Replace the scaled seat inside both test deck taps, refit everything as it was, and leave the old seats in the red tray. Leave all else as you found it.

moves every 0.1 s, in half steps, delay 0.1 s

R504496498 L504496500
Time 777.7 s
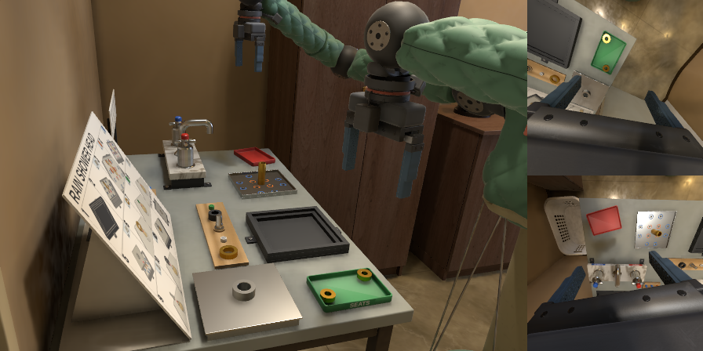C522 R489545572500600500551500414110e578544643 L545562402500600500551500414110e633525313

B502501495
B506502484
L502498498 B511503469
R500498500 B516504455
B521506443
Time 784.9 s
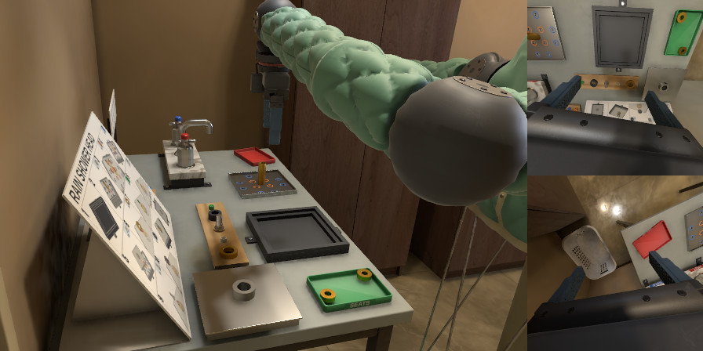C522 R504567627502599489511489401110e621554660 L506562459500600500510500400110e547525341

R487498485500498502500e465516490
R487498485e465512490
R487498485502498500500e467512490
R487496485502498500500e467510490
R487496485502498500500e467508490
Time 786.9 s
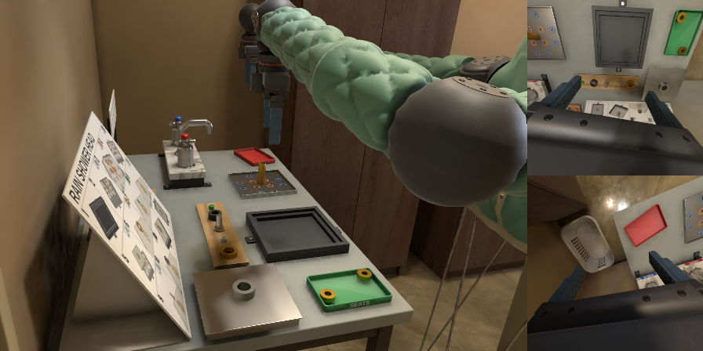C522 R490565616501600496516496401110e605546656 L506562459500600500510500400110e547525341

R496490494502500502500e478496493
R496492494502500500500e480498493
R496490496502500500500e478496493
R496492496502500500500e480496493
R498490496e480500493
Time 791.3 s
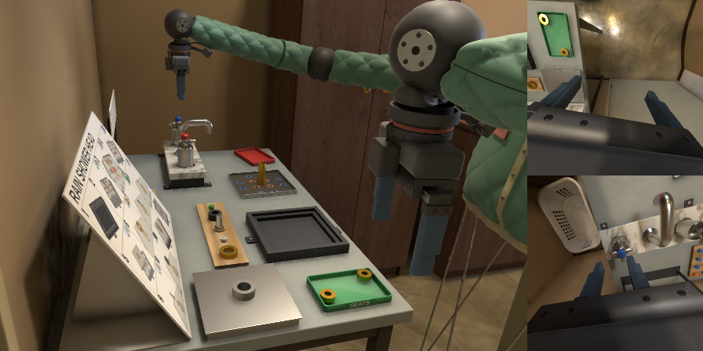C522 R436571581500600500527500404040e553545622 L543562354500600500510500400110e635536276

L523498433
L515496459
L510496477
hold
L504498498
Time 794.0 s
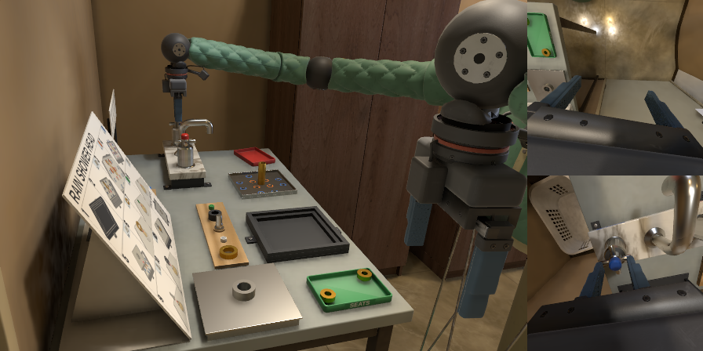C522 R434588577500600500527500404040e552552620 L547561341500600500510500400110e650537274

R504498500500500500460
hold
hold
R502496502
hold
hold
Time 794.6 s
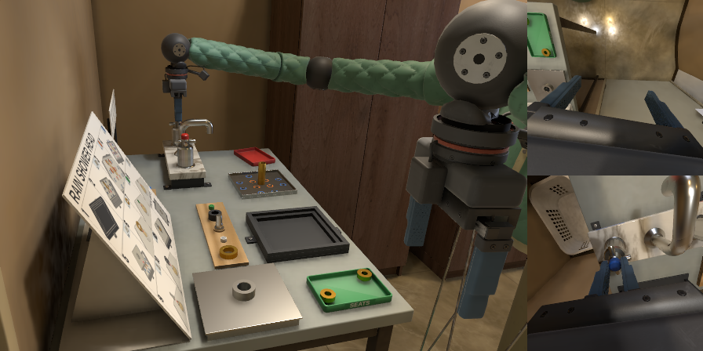C522 R434588577500600500527500404020e552552620 L547561341500600500510500400110e650537274

R502492500
R502484500
R502472500
R502460500
R506468500
R514476505
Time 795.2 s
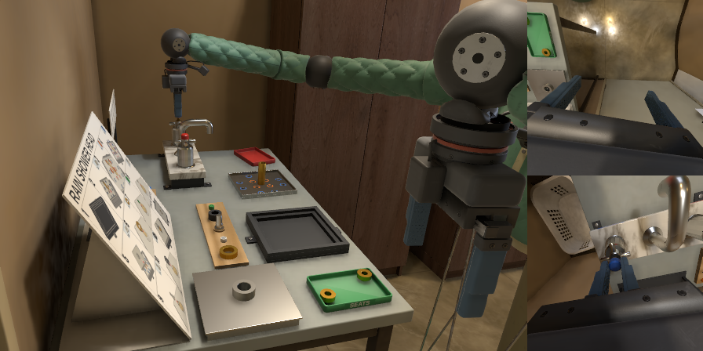C522 R434584577500600500527500404020e552550620 L547561341500600500510500400110e650537274

R523486510e509492509
R539498515498500500500e523500522
R555512520
R570532527
R572548525
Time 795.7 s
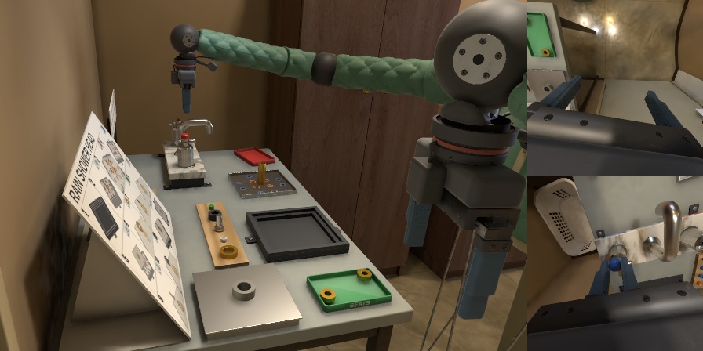C522 R442582580500600500527500404020e559550627 L547562341500600500510500400110e650537274

R563566522
R549580517
R531586510e523526514
R518588505e508524503
R508578503
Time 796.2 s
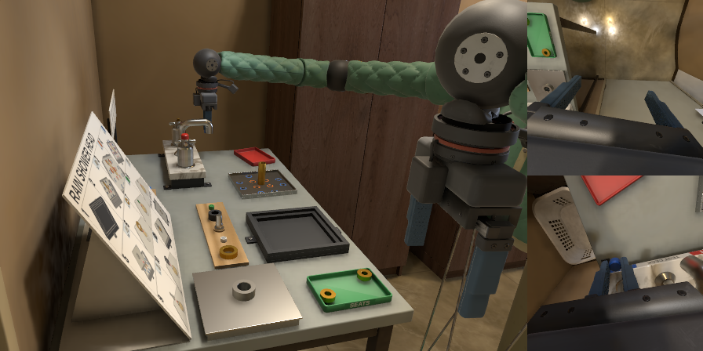C522 R457602585500600500527500404020e572556638 L547561341500600500510500400110e650537274

R504568500
R502550500
R502536500
R502520500
R502510498
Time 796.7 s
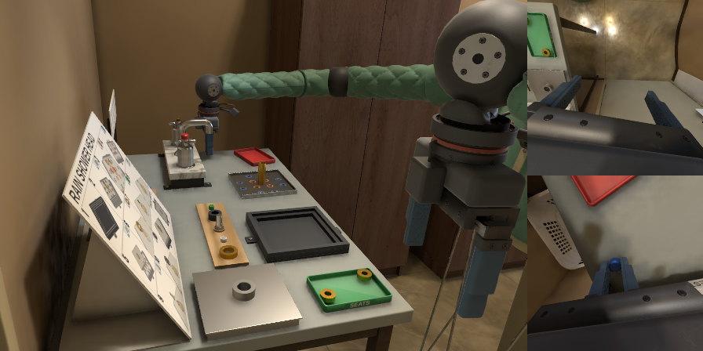C522 R458619586500600500527500404020e574562638 L547561341500600500510500400110e650537274

R502502500
R502500500
hold
hold
R502500500500500500520
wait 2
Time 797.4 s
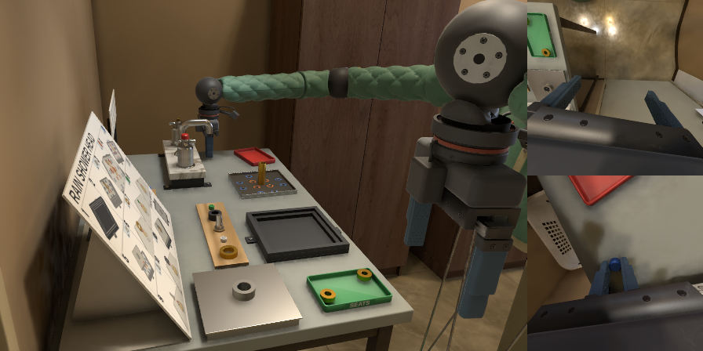C522 R458621586500600500527500404020e574562638 L547561341500600500510500400110e650537274

hold
R502490500
R504478500
R504462500
R502442500
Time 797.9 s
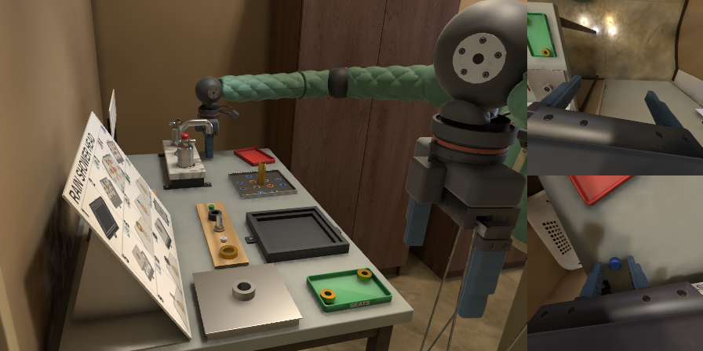C522 R458620586500600500527500404040e574562638 L547561341500600500510500400110e650537274

R498422500500506500506e484476493
R490402497500522500500e473468486
R478394493500536500500
R465396486500540500500
R451412481500540500500
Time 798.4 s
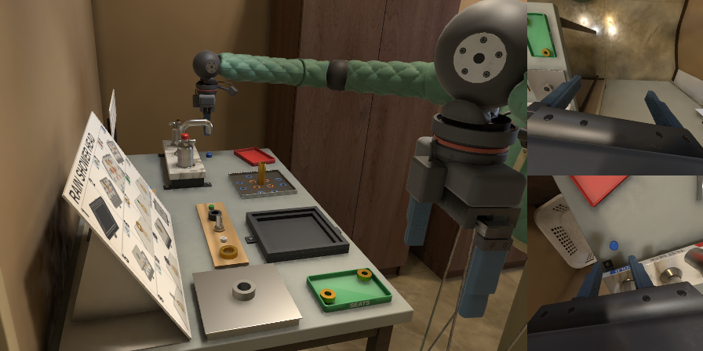C522 R455598585500600500512500401046e571555637 L547561341500600500510500400110e650537274

R435434478500542500500
R431458477500542500500
R439480478500542500500
R457502485502540500500e453496453
R473520490502540502500
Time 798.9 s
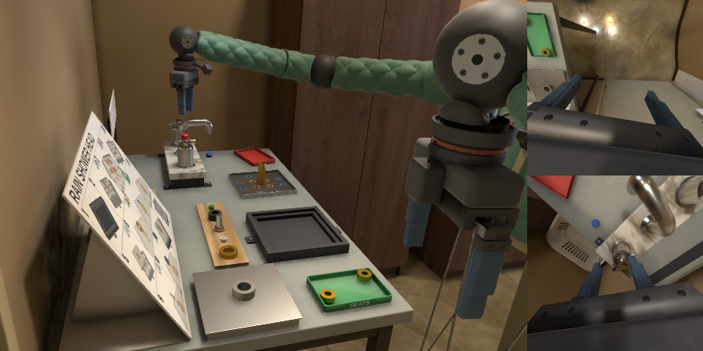C522 R439583579500600499472499404046e555551623 L547562341500600500510500400110e650537274

R486530495500534502500
R496538500500518500500
R500536502
R502526502
R502516502
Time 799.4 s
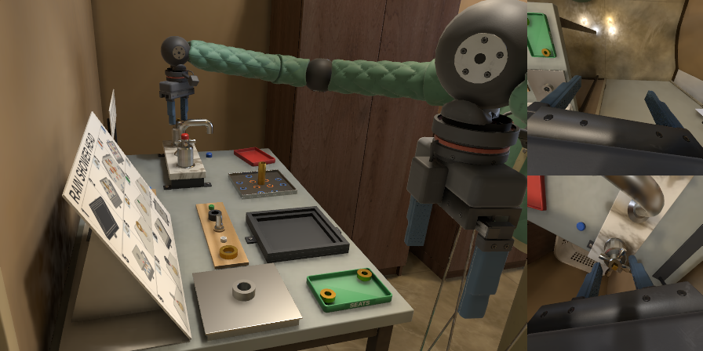C522 R434591577501600500450500413046e552554620 L547561341500600500510500400110e650537274

hold
hold
hold
hold
R502498500500500502460
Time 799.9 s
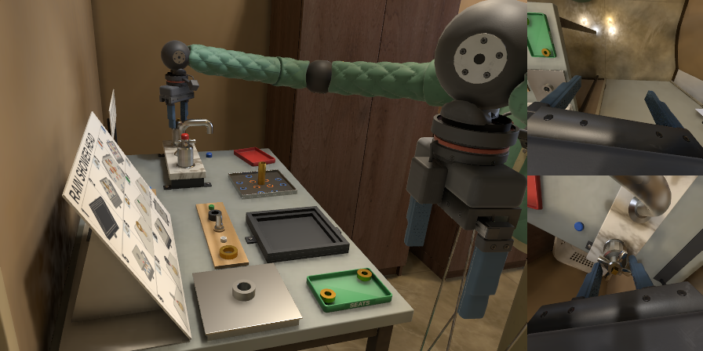C522 R434593577500600500451500413046e553555620 L547561341500600500510500400110e650537274

R502498500500500502460
R504496502498500500460
R504496502498500500490
R502492500500500500490
R502480500500500500490
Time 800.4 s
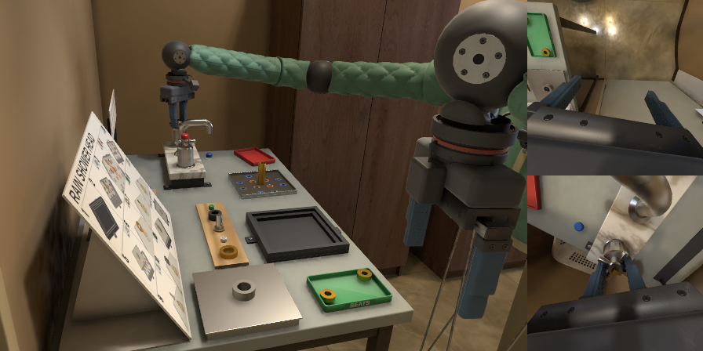C522 R434594577500600499451499413032e553555621 L547561341500600500510500400110e650537274

R502464500500500500500
R502448500
R500434500
R492438497
R480454495
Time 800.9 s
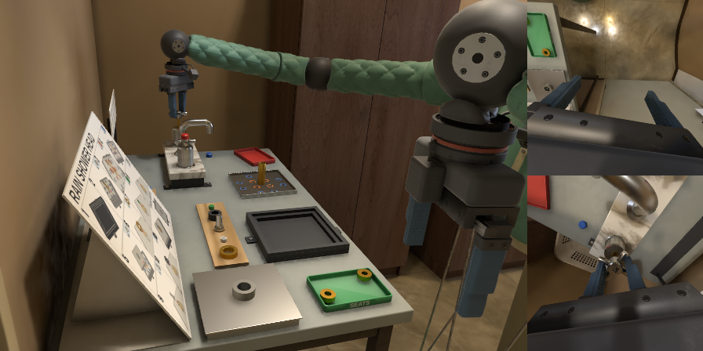C522 R433583577500600499451499413032e552552620 L547561341500600500510500400110e651537274

R462492493e461490453
R442512494e446492436
R430530493e439500422
R430548491e443508418
R438566492
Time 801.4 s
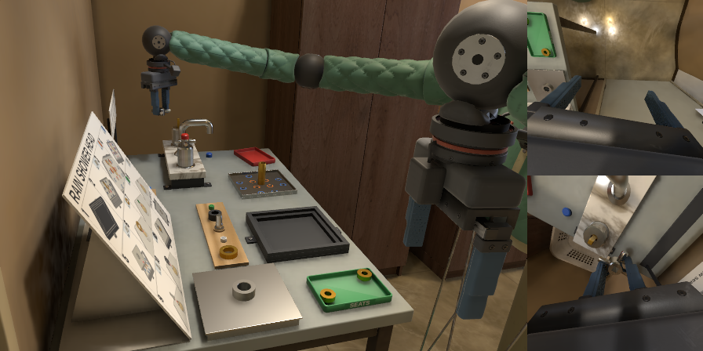C522 R419585575501600499451500413032e542549608 L547562340500600500510500400110e650537274

R454580495
R470592498
R484594501
R496588502
R502574502
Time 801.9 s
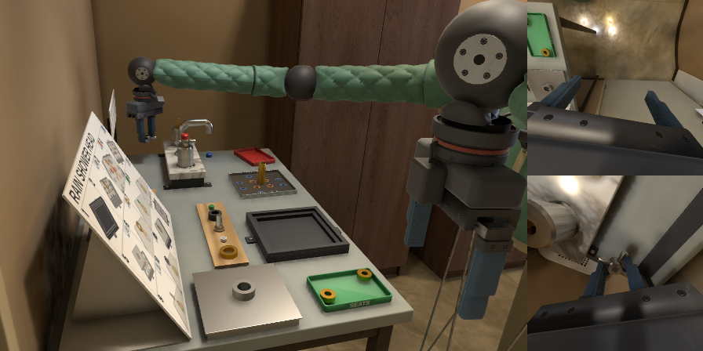C522 R409608573500600500451500413032e535556595 L547562340500600500510500400110e651537274

R504556502e488522473
R504534500
R504518500
R502512500
hold
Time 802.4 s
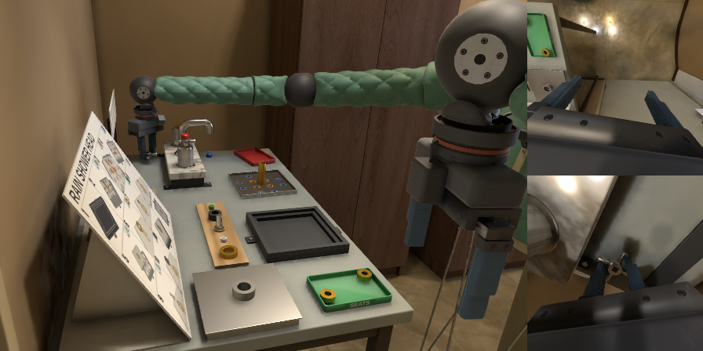C522 R409620573500600500451500413032e535562594 L547561340500600500510500400110e651537274

hold
hold
hold
R504498502500500500514
hold
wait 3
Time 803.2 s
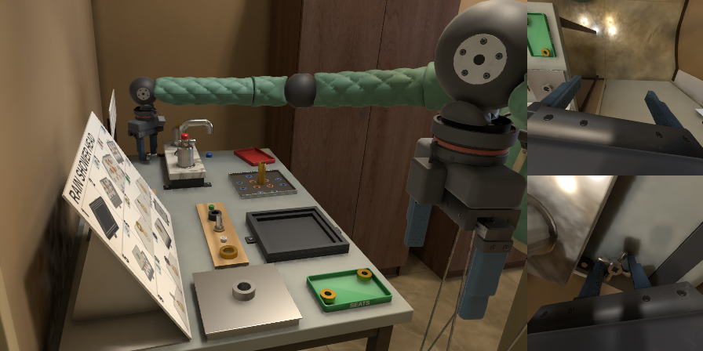C522 R409621574500600500451500413046e535562594 L547562340500600500510500400110e651537274

hold
R502494500
R502482500
R502464502
R504440502
R506420502500512500514
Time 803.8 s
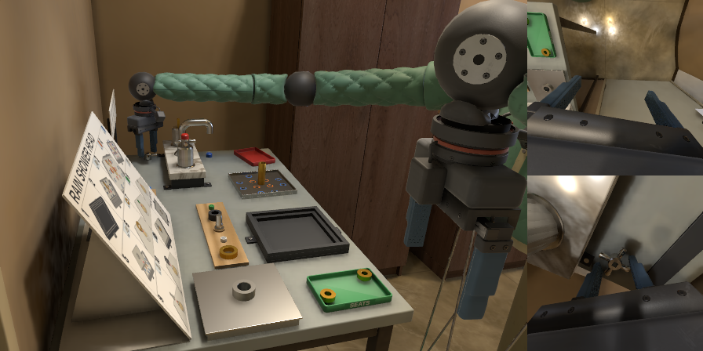C522 R409616574500600500451500413046e535561594 L547562340500600500510500400110e651537274

R512402503500546500500
R522394503500574500500e498460504
R532398506500582500500e507464515
R543410509498582500500e511476523
R553430510498582500500e520492531
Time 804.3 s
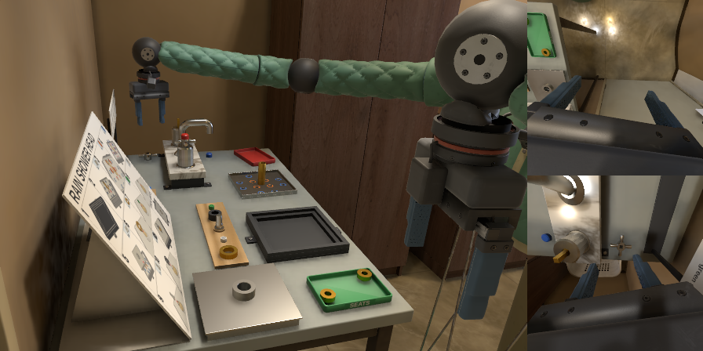C522 R414589574500600500412500452060e537551600 L547562340500600500510500400110e651537274

R559454510500582500500e526502536
R561478510500584500500e532514538
R557500510498584500500e528518534
R550524507498584498500 L502498502
R538538505498582498500
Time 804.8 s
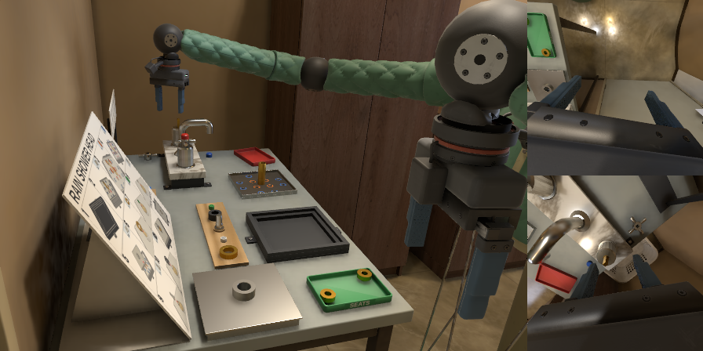C522 R428582576499600500402499522060e547552615 L547562340500600500510500400110e650537274

R526550504498584500500
R516556503500572500500
R508552503500536500500e498522494
R504544500500510500500
R502528500
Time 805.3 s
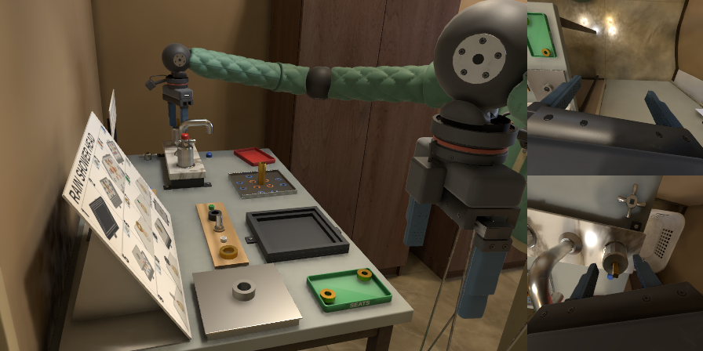C522 R434597577500600500435500576060e553560619 L547561341500600500510500400110e650537274

R502516500
hold
hold
hold
R502498500500500500460
R502498500500500500460
